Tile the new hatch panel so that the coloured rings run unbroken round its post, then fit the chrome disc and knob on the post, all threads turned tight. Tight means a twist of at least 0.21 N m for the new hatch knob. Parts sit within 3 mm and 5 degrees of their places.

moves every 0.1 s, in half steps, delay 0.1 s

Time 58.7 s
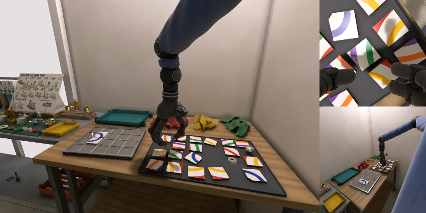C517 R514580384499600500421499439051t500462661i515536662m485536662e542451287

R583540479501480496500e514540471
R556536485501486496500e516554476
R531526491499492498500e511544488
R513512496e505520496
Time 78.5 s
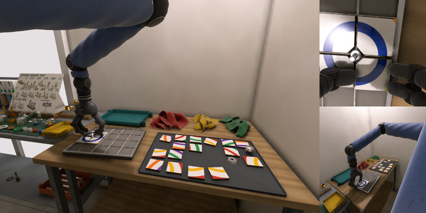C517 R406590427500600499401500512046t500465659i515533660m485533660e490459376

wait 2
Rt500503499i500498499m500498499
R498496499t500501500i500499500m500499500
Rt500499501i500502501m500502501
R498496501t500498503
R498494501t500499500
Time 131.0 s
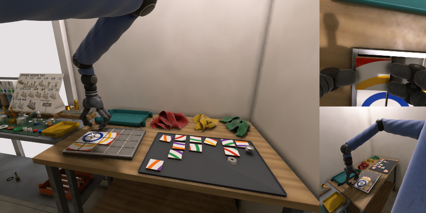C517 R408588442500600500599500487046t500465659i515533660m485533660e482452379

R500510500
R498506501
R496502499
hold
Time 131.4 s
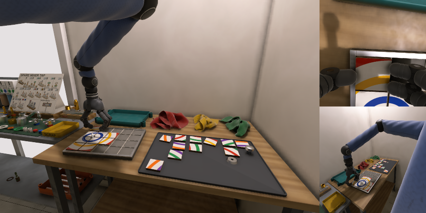C517 R408590442500600500599500486046t500465659i515533660m485533660e482453380

R498498499
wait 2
R498498501t500502499i500498499m500498499
Rt500499500i500499500m500499500
R498496499t500499501i500502500m500502500
R498494499t500498503i500502501m500502501
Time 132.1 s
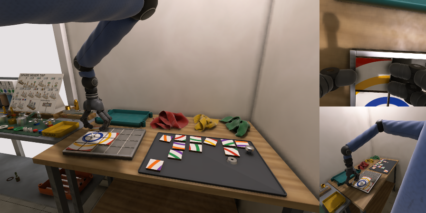C517 R408591442500600500599500486046t500464659i515533660m485533660e482453380

R498492501t500499501i500503502m500503502
R498492501t500500501
R499480498t500499500
R501460498t500499500
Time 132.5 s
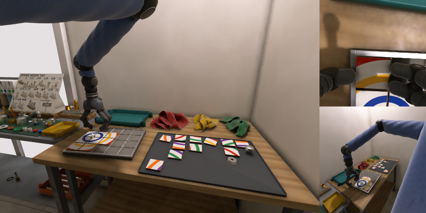C517 R408589442500600500599500486050t500463661i515536662m485536662e483452379

R513450496500506500500
R533452492500514500500
R559462486500522500500
R583474483500532500500
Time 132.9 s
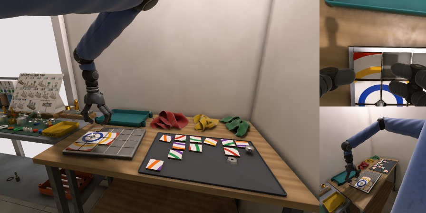C517 R414580441500600501598500479051t500462661i515536662m485536662e489446373

R604486479498540501500
R614494476498544501500e575506438
R620498474500546500500e575506431
R622496476499546498500
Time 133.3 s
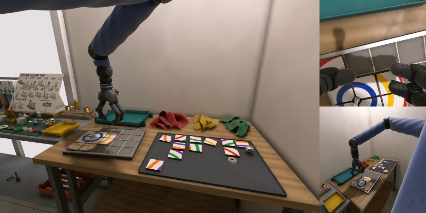C517 R437577436499600501587501451051t500462661i515536662m485536662e505447359

R626498474499546498500
R624498475499548498500
R624498473499548498500
R622498476499546498500e553514432
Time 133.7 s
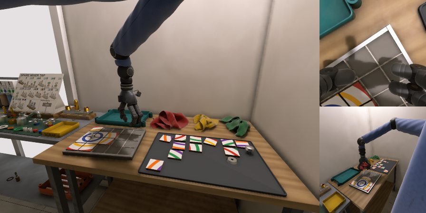C517 R464577430500600501565501424051t500462661i515536662m485536662e520450343

R622498476499546498500e545512436
R624496475499546498500e542512437
R622496474500546500500e540514438
R620498476500546500500
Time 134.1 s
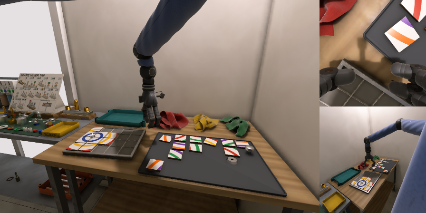C517 R491577425500600500535501406051t500462661i515536662m485536662e529452328

R624498475499548498500
R622498474499548498500
R622498474499546498500e522514456
R622498476499546498500
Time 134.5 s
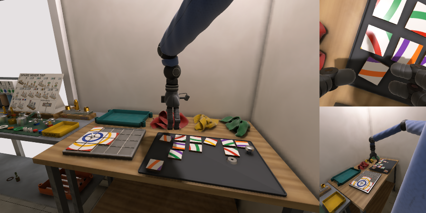C517 R518577419499600500500500400051t500462661i515536662m485536662e535455316

R622504476499546498500
R618518475499544498500
R610530477499542498500
R590538481501536496500
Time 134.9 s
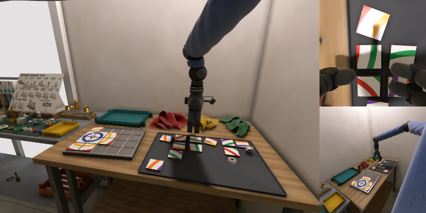C517 R545580414499600500466500406051t500462661i515536662m485536662e539461310

R567540486501526496500
R541530492501516498500e503524503
R522516496499508498500
R506504498
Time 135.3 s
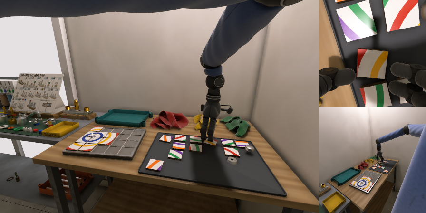C517 R558589411500600500450500413051t500462661i515536662m485536662e540466310

hold
R496496499502500499500
hold
hold
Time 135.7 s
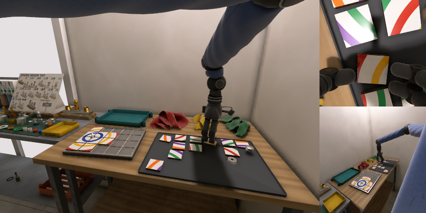C517 R559589411500600500450500413051t500462661i515536662m485536662e540466309

hold
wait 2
R498494501
hold
hold
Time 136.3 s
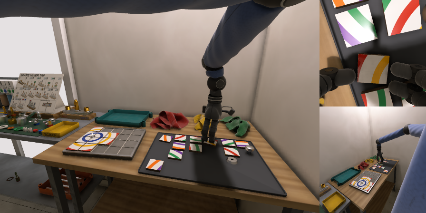C517 R559589412500600500450500413051t500462661i515536662m485536662e540466309

hold
R496508499
R496516499
R498518499
R498514501
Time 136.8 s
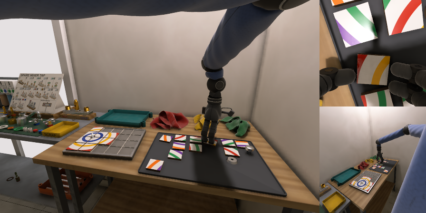C517 R559591412500600500450500413051t500462661i515536662m485536662e540467310

R498510499
R498504499
R498500499
hold
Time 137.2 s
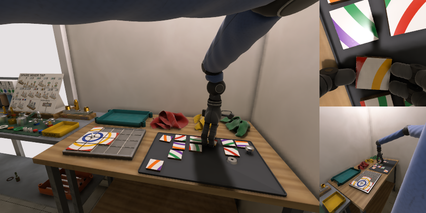C517 R559594412500600500450500413051t500462661i515536662m485536662e540469310

hold
hold
Rt500506498i500495498m500495498
hold
Rm500495498
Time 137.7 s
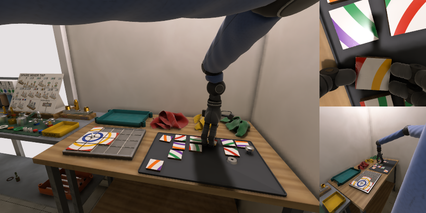C517 R559594412500600500450500413046t500465660i515534661m485534661e540469310

Rt500499500i500501500m500501500
Rt500501499i500500501m500500501
Rt500502499
Rt500503498i500498498m500498498
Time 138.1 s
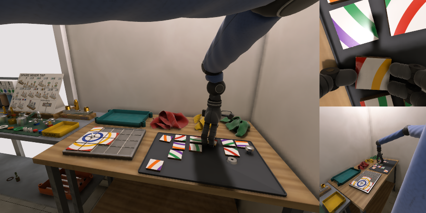C517 R559594412500600500450500413046t500465659i515534661m485534661e540469310

hold
hold
Rm500497499
Rt500504499i500497500
R498490499
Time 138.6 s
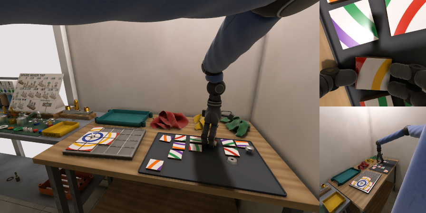C517 R559594412500600500450500413046t500465659i515533660m485533660e540469310

R498482499t500505498i500496499m500496499
R494460502
R488438502
R472432504499498498500
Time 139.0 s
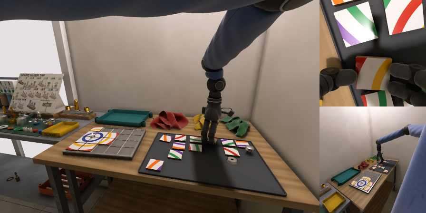C517 R558587412500600500450501413046t500465659i515533660m485534660e540465309

R450440509500496500500
R423458515498494501500e490478516
R402472521498492501500e487482527
R386486524498490501500e486490531
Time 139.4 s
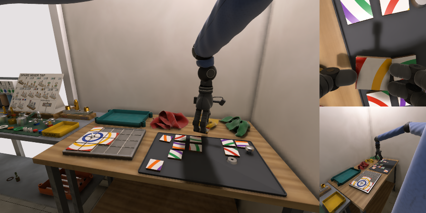C517 R543577415501600500454501411046t500465659i515533660m485534660e538459310

R378494524500490500500e487498533
R373498524500490500500e485502540
R372496524501490502500e482502545
R374496526499490502500e478498551
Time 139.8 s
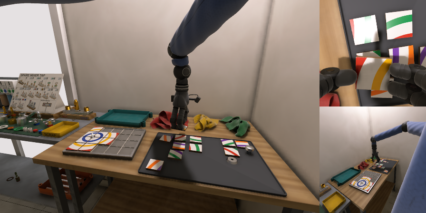C517 R517577420501600500461501408046t500465659i515533660m485534660e535457318

R373498524499490502500
R370496525501488502500
R374496526500488500500e463484563
R374496526500490500500e451466571
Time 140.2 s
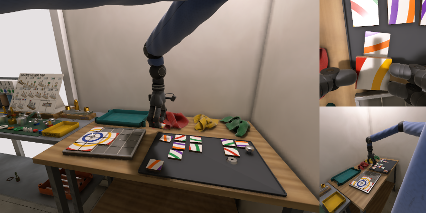C517 R490577426501600500468501405046t500465659i515533660m485534660e528455331

R370496527501490502500e449474572
R373498524501490502500
R375498523501490502500
R373498524501490502500
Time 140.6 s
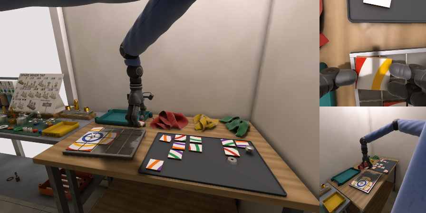C517 R463577431501600500475501403046t500465659i515533660m485534660e518452346

R374498526500490500500e441504574
R374508526500488500500e435508576
R380522524500490500500e440520570
R395532519501492502500e446530562
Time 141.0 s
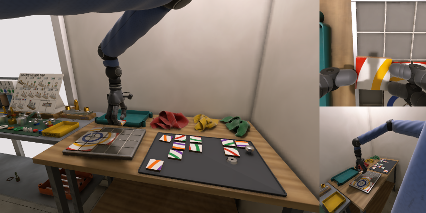C517 R436580437501600500483500401046t500465659i515533660m485534660e504453363

R417534517501494502500
R443530511501494502500
R464522505
R484510501
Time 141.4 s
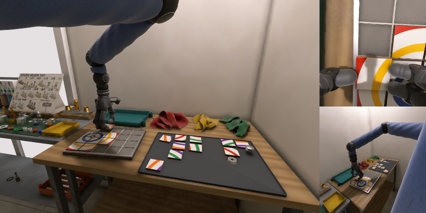C517 R423587440500600500487500401046t500465659i515533660m485534660e496458371

hold
hold
hold
hold
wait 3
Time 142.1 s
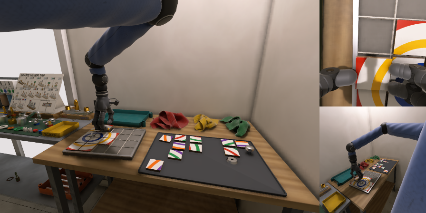C517 R423587440500600500487500401046t500465659i515533660m485534660e496459371

R498504499
R498510499
R498512499
R498508499
R498504499
